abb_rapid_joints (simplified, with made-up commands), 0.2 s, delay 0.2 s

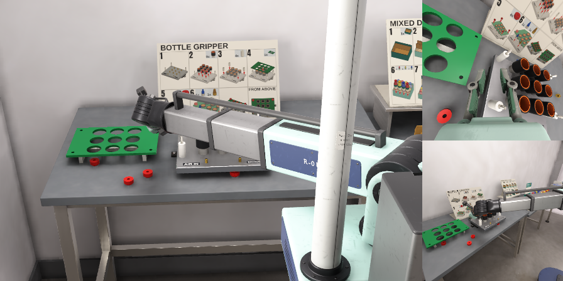R joints -46 83 139 139 -51 -59 38, 741 488 121, 79 -16 -60, 19 -86 48, 31. Torso joints 698. Camera -847 385 923, 88 -2 -48, -4 -100 -3
MoveAbsJ [-45.6,82.9,139.0,139.0,-51.5,-59.5,38.3], v10, fine, tool0;
g_MoveTo 30.8;
Set_torso [697.7];

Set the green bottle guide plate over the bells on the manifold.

MoveAbsJ [-54.2,78.1,161.9,161.9,-73.5,-62.9,26.1], v500, fine, tool0;
g_MoveTo 27.8;
